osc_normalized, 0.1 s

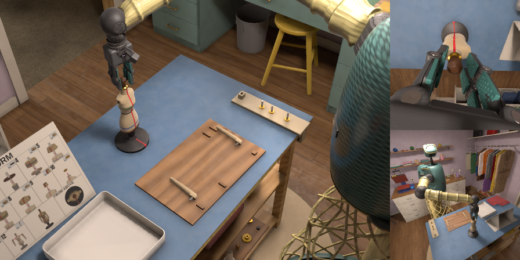R 828 -328 307, 1 -1 -100, 74 67 0, 34. Base. Camera 445 940 1400, 8 -69 -72, -100 -9 -2

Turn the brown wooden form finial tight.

[-0.003, -0.001, 0.005, -0.005, -0.001, 0.315, 0.39, 0.000, 0.000, 0.000]
